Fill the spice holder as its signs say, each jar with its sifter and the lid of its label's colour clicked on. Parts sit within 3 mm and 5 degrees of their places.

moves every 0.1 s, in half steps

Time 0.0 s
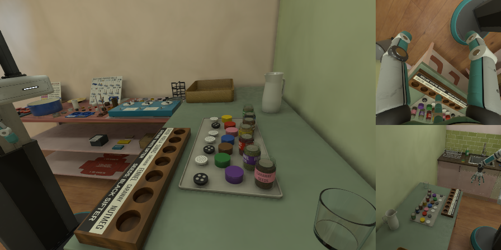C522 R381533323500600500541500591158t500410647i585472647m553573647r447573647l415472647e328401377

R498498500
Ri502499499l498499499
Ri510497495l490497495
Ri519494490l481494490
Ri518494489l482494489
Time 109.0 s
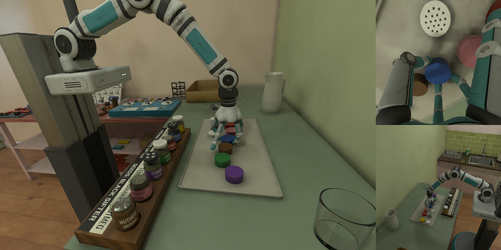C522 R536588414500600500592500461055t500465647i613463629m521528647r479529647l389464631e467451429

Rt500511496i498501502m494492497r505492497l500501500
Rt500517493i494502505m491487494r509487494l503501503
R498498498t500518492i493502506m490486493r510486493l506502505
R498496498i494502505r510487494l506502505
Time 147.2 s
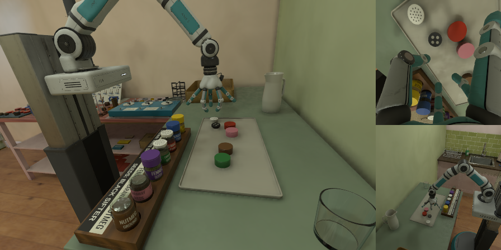C522 R524562448500600499494499400065t500460647i611464631m524533647r476533646l388463629e454425447

R532570557502504498500
R519576535
R507568517
R501548506
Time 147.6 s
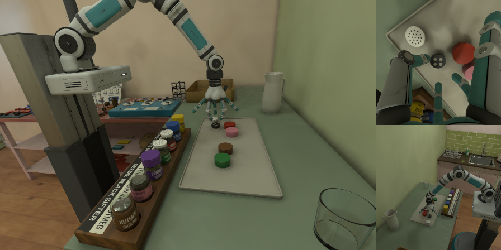C522 R529578457500600500492500400065t500460647i611464631m524533647r476533646l388463629e462438452

R498528502
R496514497
R498502498500500500500
hold
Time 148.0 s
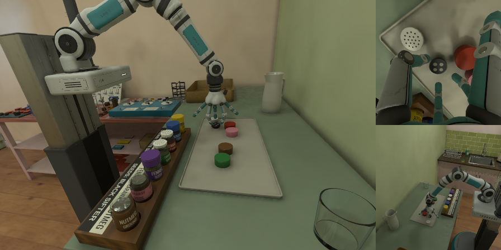C522 R529582457500600500492500400065t500460647i611464631m524533647r476533646l388463629e464441452

hold
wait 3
R497498495
hold
R498498498
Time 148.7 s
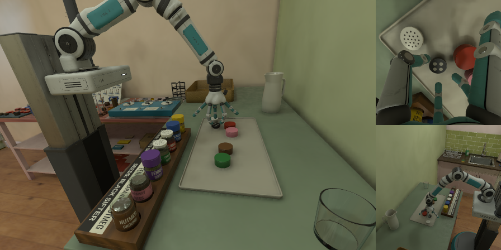C522 R529582457500600500492500400065t500460647i611464631m524533647r476533646l388463629e464441452

hold
hold
R498518498t500502500m499498500r501499500
R498536498t500506500m497496500r503496500
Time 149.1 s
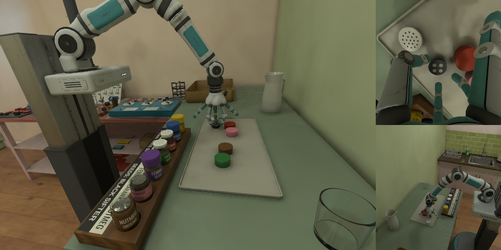C522 R529585457500600500492500400063t500461647i611464631m523532647r477532646l388463629e465442452

R496536497t500509500m495493500r505493500
R498520500t500510500m494492500r506491500
R498506500t500505500m497496500r503496500
Rt500504500m497496500r503496500
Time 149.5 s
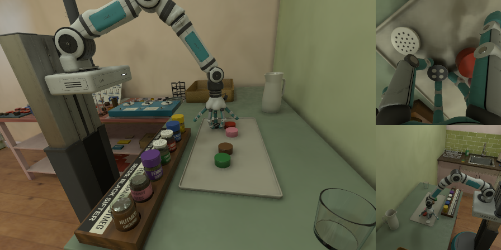C522 R529589457500600500492500400045t500470647i611464631m518525647r482525647l388463629e466446452

Rt500505498i501499499m498497498r502496498
Rt500513494i498500501m493491495r507490495l505502504
Rt500519490i495502504m491487492r510486492l506502505
R498496498t500516491i494502505m492489494r509487493l506502505
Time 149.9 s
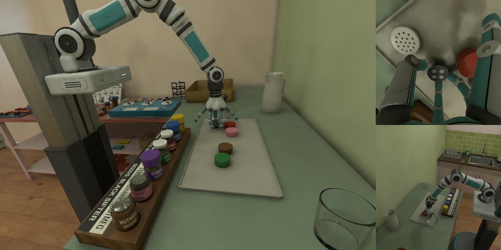C522 R529589457500600500492500400041t500473646i608465633m516523645r483524646l392465633e466446452

R496484497t500516493i494502505m492489495l506502505
R496466497t500517492i494502505m492488494r509486493l506502505
R495442493t500518491i494502504m491487493r510485492l506502504
R492422489t500518491i494502504l506502504
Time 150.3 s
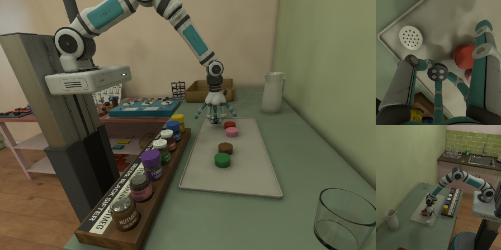C522 R529580456500600500492500400041t500473646i600467639m516523645r483524646l399467639e464441452

R485406478500496500500i494502504m491488494l506502504
R477402462500494500500t500517492i493502504r509485493l507502504
R467414440500492500500m492489494l507502504
R457434425500488500500
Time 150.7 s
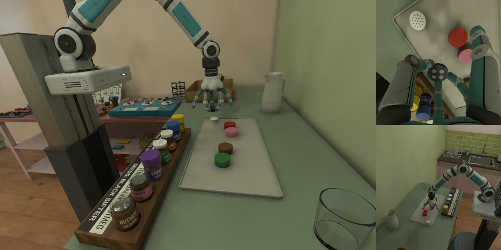C522 R523561446501600500497500400041t500473646i594469643m516523645r482524646l407470643e454426447

R449460411500486502500i497501502m492489495r509486493l504501502
R444482404500484502500
R442494402498484500500
R444496402498486500500t500516492l502501501
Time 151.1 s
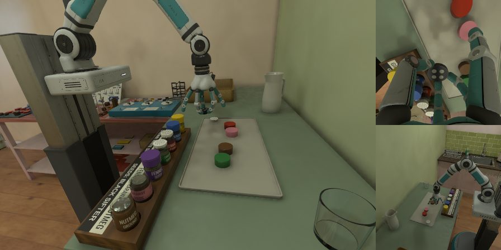C522 R512558426501600500509500400041t500473646i591470645m516523646r482524646l410470645e446418438

R442496400500486502500t500515493i501500499m493490495
R442496400500484502500r509487494
R442496400500484500500i500500499
R444496402498484500500i498501501
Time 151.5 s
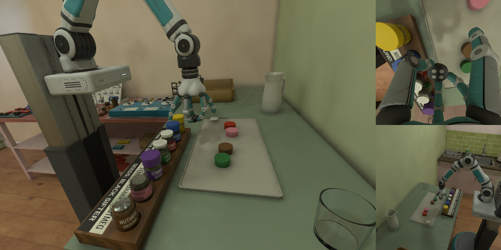C522 R499557405500600501520501402041t500473646i591470644m516523646r482524646l411471645e440415428

R442496402498484500500
R444496402498484500500
R442498402500486502500
R442498402500486502500
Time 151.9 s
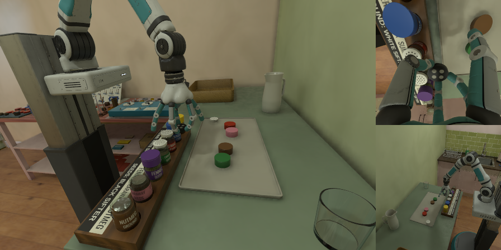C522 R487557384500600500531500405041t500473646i590471645m516523646r482524646l411471645e434414418

R444496402498484500500t500514494i499500500m494491496r508487494
R444496402498484500500
R442496404500486502500
R442498404500486502500r508488494
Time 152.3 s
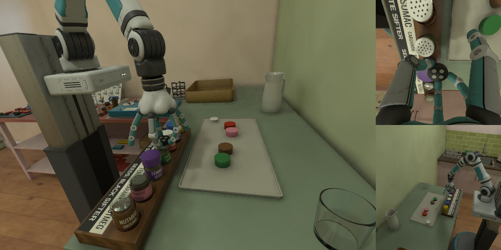C522 R475556362500600501542501409041t500472646i589471645m516523646r482524646l411471645e429415408

R444498402498484500500t500514494
R445502407498484500500
R452510420498488500500
R461516435498490500500
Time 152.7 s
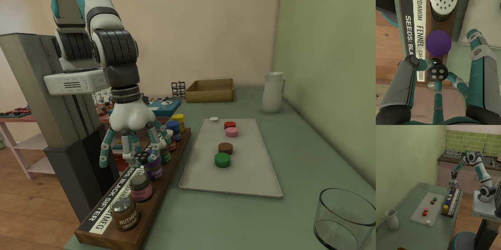C522 R464558343501600500552500414041t500472646i589471645m516523646r482524646l411471645e423418398

R476520460t500513494m495492496r507489494
R489518482500496502500
R494510497t500512494
R498502502498500500500t500513494
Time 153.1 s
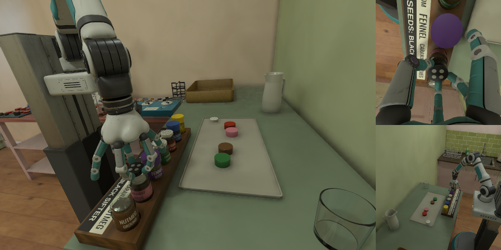C522 R462562339500600500554500416041t500472646i589471645m516523646r483524646l411471645e423422393

hold
Rt500515493m493491495r508488494
hold
hold
hold
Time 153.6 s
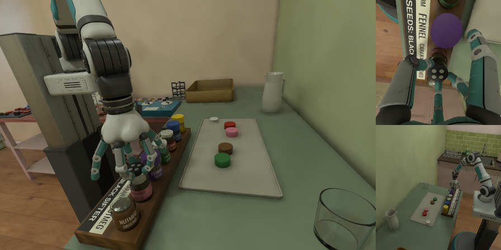C522 R462561339500600500554500416041t500472646i589471645m516522646r482524646l411471645e423421394

hold
hold
R497498504
R497498506
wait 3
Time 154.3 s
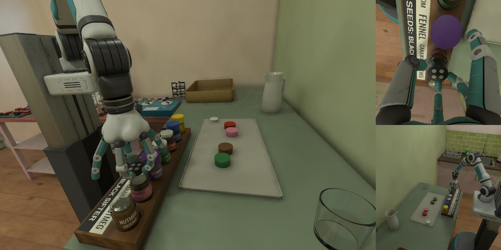C522 R462561340500600500554500416041t500472646i589471645m516522646r482524646l411471645e423421394

R499506504
R499514506
R499518506
R497514504
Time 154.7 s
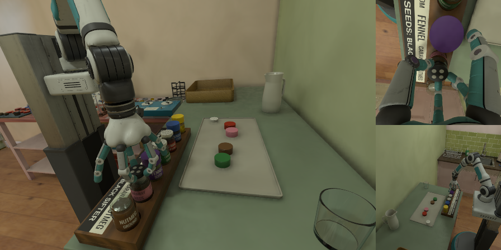C522 R462565340500600500554500416041t500472646i589471645m516522646r482524646l411471645e424423393

R498510502
R498508502
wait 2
Rt500511495m495493497r506490496
Rt500504499m498498499r502497499
R498498502t500499500m500501500r500501500
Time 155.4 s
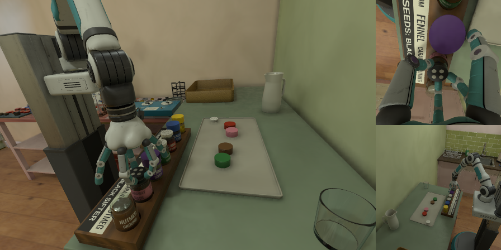C522 R462566340500600500554500416043t500471647i589471645m516524646r482525646l411471645e425424392

hold
R498496502t500499500m501500500r500500499
R498492502m501500500r499500500
R498480498t500497500m502502500r498502500
R501472494t500492500i508497496m504506500r496506500l492497496
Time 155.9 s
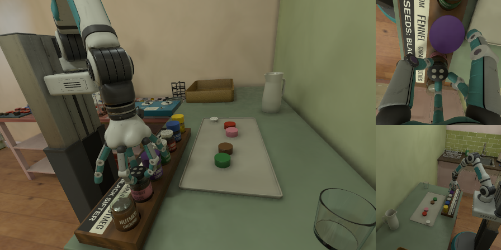C522 R462564340500600500554500416046t500469647i589471645m518524646r481526646l411471645e424423393

R508476485t500489500i515495491m506509500r494508500l487496492
R516484476t500490500i516495490m506509500r495508500l482494488
R521494467i514496490r497504500l487496491
R519500467t500498500i510497493l490497492
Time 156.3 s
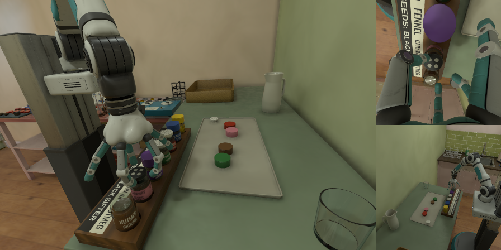C522 R465561336500600500554500416067t500458647i603466637m524533646r475534646l396466636e425424392

R514506478i507498494l494498495
R506508489500500500500
R501518496i502499498l497499498
R500528500
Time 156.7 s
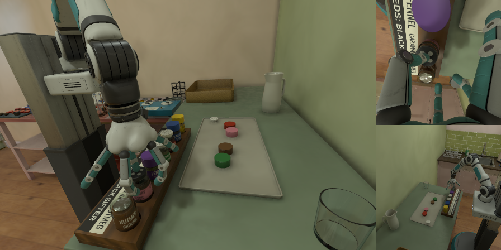C522 R468563331500600500554500416070t500457646i612464630m525535646r475534646l387463630e426427389

R497540504
R500550502l499500499
R500550500
Rt500497504
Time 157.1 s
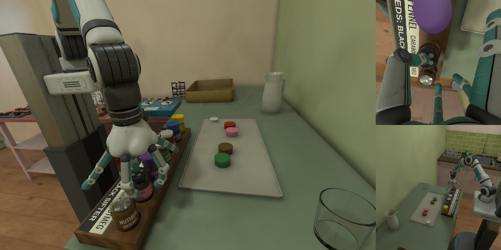C522 R467565332498600503554504416068t500460643i613463629m525535646r475534646l389464631e428430387

Rt500496505l498499498
Rt500495506
R500540500t500492506m502502500r498503500
R500518500t500491506
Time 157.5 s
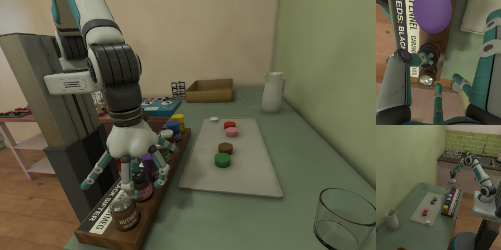C522 R467564332497600505554505416069t500459644i613463629m525535646r475535646l387463629e428431387

R500496500t500491506
R500484502t500491504
R497478506
R499470508t500500499
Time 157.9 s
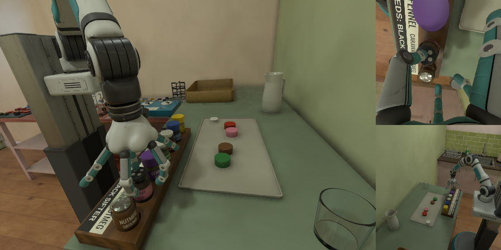C522 R468562331499600501554502416078t500450650i613463629m527537646r473537646l387463629e426427390

R504464513t500504497
R518464529
R535468550
R550480568t500501499
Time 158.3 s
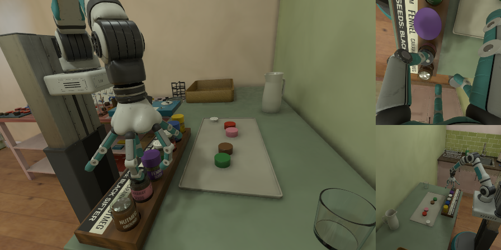C522 R472555337500600500554500416076t500454647i613463629m527537646r473537646l387463629e426422395

R558494582
R560508586
R560512584
R560516584
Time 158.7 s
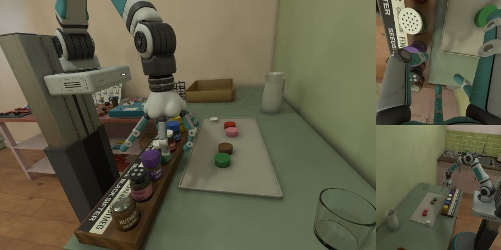C522 R485555355500600500554500416075t500454646i613463629m527537646r473537646l387463629e433420403

R560516586
R560516584
R560514584
R560516584
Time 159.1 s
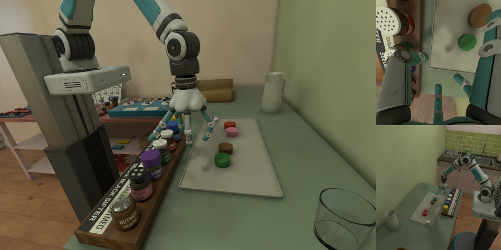C522 R499559373500600500554500416075t500454646i613463629m527537646r473537646l387463629e441422411

R560516584
R560514584
R560514584
R560516584
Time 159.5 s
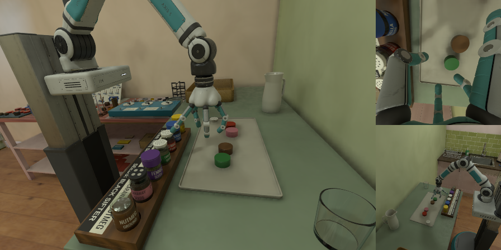C522 R513563391499600500554500416075t500454646i613463629m527537646r473537646l387463629e449426419

R560516582
R560514582
R558516582
R558516582
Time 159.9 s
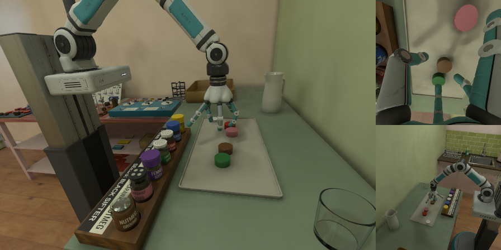C522 R526566410499600500554500416075t500454646i613463629m527537646r473537646l387463629e456432428

R560518582
R559524580
R555534575
R544542559
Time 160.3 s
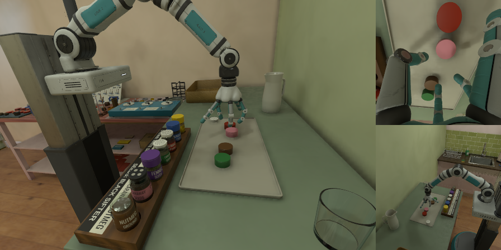C522 R540572427499600499554500416075t500454646i613463629m527537646r473537646l387463629e464442437

R528546541
R513536520
R503524507
R500510500
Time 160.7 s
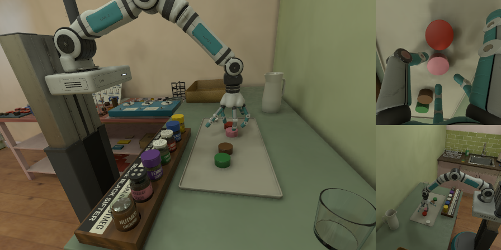C522 R544580433500600500554500416075t500454646i613463629m527537646r473537646l387463629e468450440

hold
hold
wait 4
R497498495
hold
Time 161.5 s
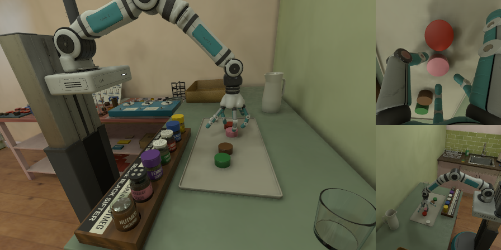C522 R544581433500600500554500416075t500454646i613463629m527537646r473537646l387463629e468450439

hold
hold
R498518498t500503500m498498500r502498500
R498536498t500506500m496495500r504495500
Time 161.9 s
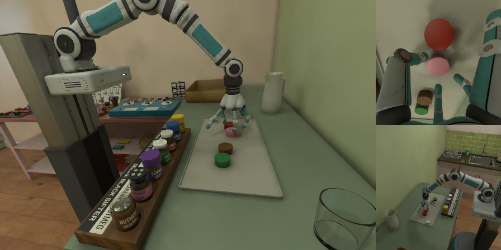C522 R544582433500600500554500416075t500455646i613463629m526537646r473537646l387463629e469451439

R496534497t500509500m494492500r506492500
R498520498t500510500m494491500r506491500
Rt500506499i499501501m497495499r503495499l501500501
Rt500499500i501500500m500500501r500500501
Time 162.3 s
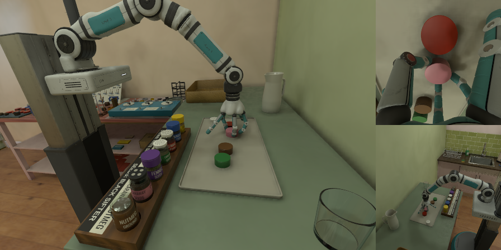C522 R544588433500600500554500416054t500465646i612463629m521528646r479529646l387463629e470455439

Rt500505499i499500501m497496499r503496499
Rt500516494i495501504m492488495r508489495l503501503
Rt500525489i494502506m487482491r513482491l506502505
R496496497t500522489i494502505l508503507
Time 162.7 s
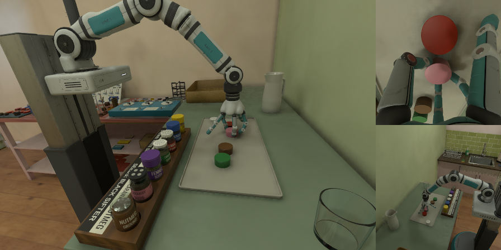C522 R544588433500600500554500416051t500467646i607465635m520527646r480528646l390464632e470455439

R496484497t500520491i495502504m489485492r511484492
R497468495t500518492i495502504m490486493r510486493l506502505
R490446488t500517493i495502504r510487494l506502505
R481430479t500516493i497501502m490487494
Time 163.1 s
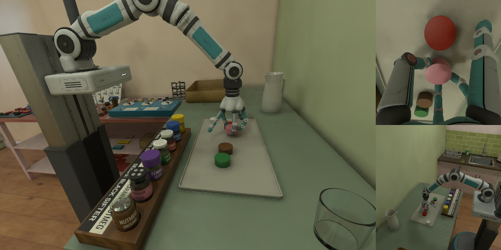C522 R543582432500600500554500416051t500467646i601467639m520527646r480528646l398467638e468450439

R465424462m491488494l502501501
R450430444t500515493r509488494l501500500
R438446430r509488495l502501501
R433464423t500515494l505501503
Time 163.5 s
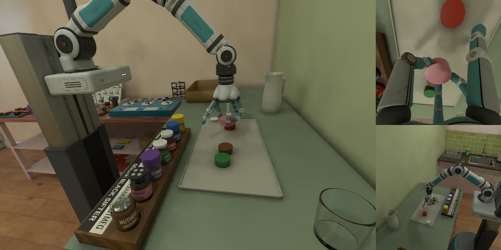C522 R534567421501600500554500416051t500467646i597469642m520527646r480528646l401468640e460435433

R429476420
R429480420
R427482420
R427482420
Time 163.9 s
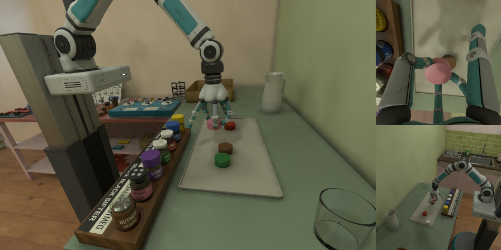C522 R519563404500600500554500416051t500467646i596469642m520527646r480528646l406469643e451426425

R427482420m491489495r509489495l501501500
R429484420
R429484420l502501501
R429482420t500515494l503501502
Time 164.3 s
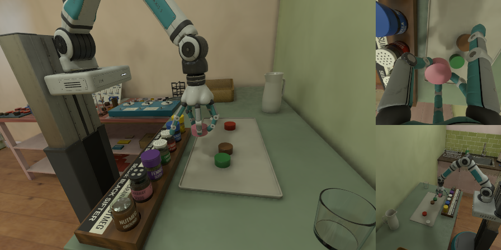C522 R503560386500600500554500416051t500467646i596469642m520527646r480528646l407470643e443421417

R427482420
R427482420
R429482420m491490495l500500499
R429482420
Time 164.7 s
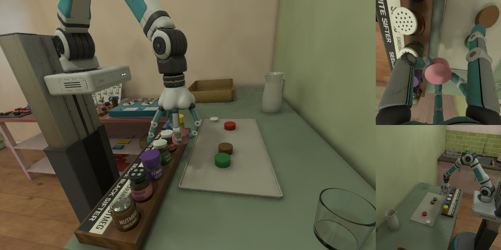C522 R488556369500600500554500416051t500467646i596469642m519527646r480528646l410471645e434417410

R429484422l500500499
R429484422l501500501
R427486420
R429492422
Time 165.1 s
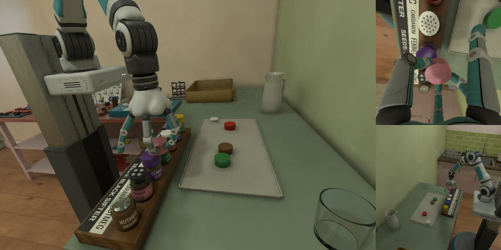C522 R472553352500600500554500416051t500467646i596469642m519527646r480528646l410471645e425416403

R439506434
R453518450
R472522471
R488520488
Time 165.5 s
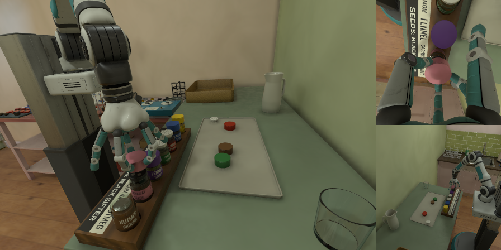C522 R462556340500600501554500416051t500467646i596469642m519527646r480528646l411471645e422418396

R496510497
R498502502
hold
hold
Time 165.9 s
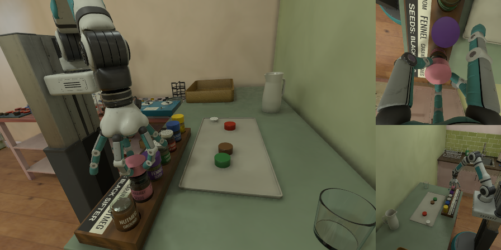C522 R462558340500600500554500416051t500467646i596469642m519527646r480528646l411471646e422419395

hold
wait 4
R497498504
R497498506
hold
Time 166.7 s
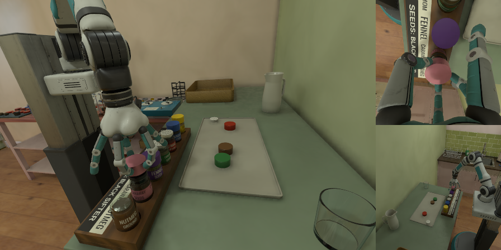C522 R462558340500600500554500416051t500467646i597469642m519527646r480528646l411471646e422419395

hold
hold
R500506502
R499514504
R497518504
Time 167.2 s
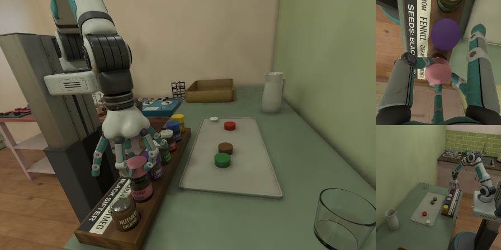C522 R462560341500600500554500416051t500467646i597469642m519527646r480528646l411471646e423420395

R498518502
R498520502
R498524502
R498520502
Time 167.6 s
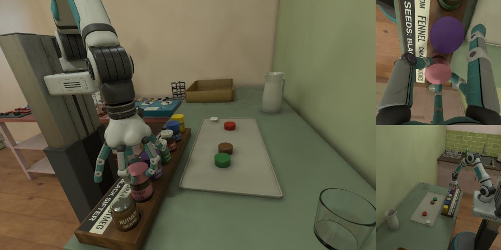C522 R462565341500600500554500416051t500467646i597469642m519527646r480528646l411471646e424423393

R498512502
hold
hold
Rt500511496i502499499m494492497r507492497
Rt500504499i501500500m498497499r502497499
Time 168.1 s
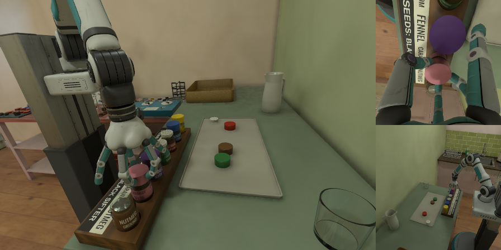C522 R462566341500600500554500416051t500467646i597469642m519527646r480528646l411471646e425424392

Rt500499500m500501500r500501500
R497498504i499500501
R498496502t500499500m500501500r500501500
R498492502t500499500m501500500
R500478498t500497500i502500499m502502500r499502500l498500499
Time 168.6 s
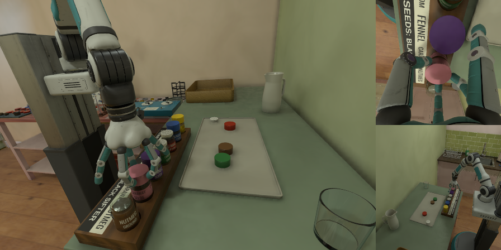C522 R462566341500600500554500416056t500465646i596469642m520529647r478530646l411471646e425423392

R503464492t500493500i506498496m505506500r496505500l491497495
R511468483t500490500i511497492m506508500r494508500l487496492
R516482472i509497493r495506500l487496492
R522496465i505498496l488496491
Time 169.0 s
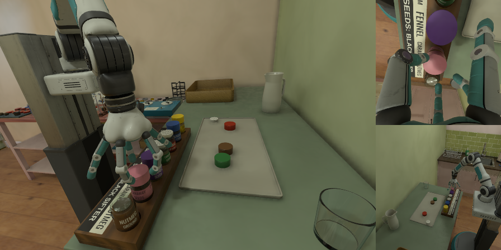C522 R464560337500600500554500416074t500455646i605466636m526536647r474537647l399467639e424422393

R522500463i505498496r499501500l489497491
R516504476i505498495
R508508489l495498496
R500518498i504499496
